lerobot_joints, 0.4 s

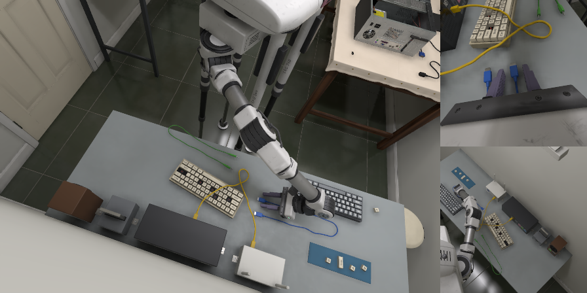R joints -59 99 -135 58 -65 112 167, 439 475 17, 34 -73 -59, -90 -44 2, 38. Torso joints 621. Base. Camera 796 427 945, -39 -23 -89, -66 74 10
{"j1.pos": -58.8, "j2.pos": 99.3, "j3.pos": -135.4, "j4.pos": 58.2, "j5.pos": -64.6, "j6.pos": 112.2, "j7.pos": 167.2, "grip.pos": 34, "t1.pos": 621.3, "forward.pos": 0.0, "left.pos": 0.0, "turn_left.pos": 0.0}

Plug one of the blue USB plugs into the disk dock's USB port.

{"j1.pos": -58.5, "j2.pos": 99.3, "j3.pos": -135.4, "j4.pos": 58.8, "j5.pos": -64.8, "j6.pos": 111.8, "j7.pos": 167.6, "grip.pos": 0, "t1.pos": 621.2, "forward.pos": 0.0, "left.pos": 0.0, "turn_left.pos": 0.0}
